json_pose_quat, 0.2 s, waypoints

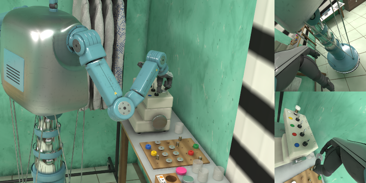R 419 -353 1011, 1 0 -100, 99 14 1, 12, tips 17 28 107, 18 64 108, 7 45 63. L 127 261 828, -1 9 -100, 8 99 9, 96, tips 15 12 123, 21 -106 124, 4 -106 125. Base. Camera -889 -1500 1752, 64 65 -40, 73 -68 6
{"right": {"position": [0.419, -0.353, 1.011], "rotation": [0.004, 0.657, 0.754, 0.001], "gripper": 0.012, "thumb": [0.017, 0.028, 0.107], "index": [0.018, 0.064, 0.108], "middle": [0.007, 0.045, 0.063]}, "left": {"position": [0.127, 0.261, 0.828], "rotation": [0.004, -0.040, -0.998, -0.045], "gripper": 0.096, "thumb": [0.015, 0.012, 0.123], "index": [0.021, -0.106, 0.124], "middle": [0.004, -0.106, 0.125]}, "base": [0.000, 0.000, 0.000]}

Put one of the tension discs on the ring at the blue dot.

{"right": {"position": [0.436, -0.313, 1.023], "rotation": [0.003, 0.657, 0.754, 0.001], "gripper": 0.000, "thumb": [0.017, 0.032, 0.104], "index": [0.019, 0.058, 0.105], "middle": [0.007, 0.044, 0.064]}, "left": {"position": [0.128, 0.262, 0.828]}}
